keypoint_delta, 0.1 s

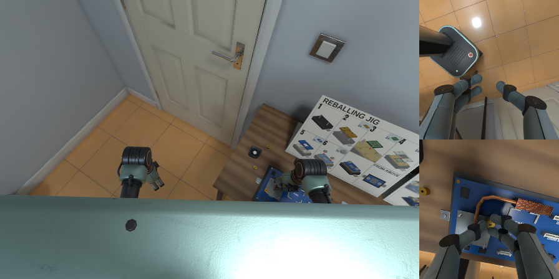R 313 825 180, -1 100 0, 97 1 -26, 1, tips 0 -12 145, 12 10 146, -12 4 145. L -224 790 199, -3 100 -3, -62 1 78, 24, tips 0 21 145, 12 -20 147, -12 -20 146. Base. Camera 872, 0 90 43, 100 0 0

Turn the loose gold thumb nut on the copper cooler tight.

R500500499509500507492500494t500517492i500487494m500492496 L500500499498500505504500498t500500500i500500500m500500500 B500500500
